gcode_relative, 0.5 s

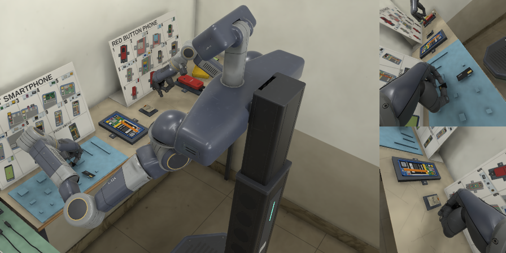R 484 -215 76, 0 0 -100, 77 64 0, 0, tips 21 44 80, 17 48 125, 6 44 74, -10 40 66, -22 39 60. L 488 275 29, 1 -3 -100, -9 100 -3, 3, tips 18 -33 107, 18 -59 108, 6 -44 65, -10 -41 58, -21 -41 52. Base. Camera -434 849 1078, 45 -62 -64, -79 -61 4

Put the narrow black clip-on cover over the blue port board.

T1 G91 G1 X0.1 Y-0.3 Z0.1
T2 G91 G1 X-13.9 Y-113.4 Z1.1 A0.1 B-0.1 C-1.9 S0.0
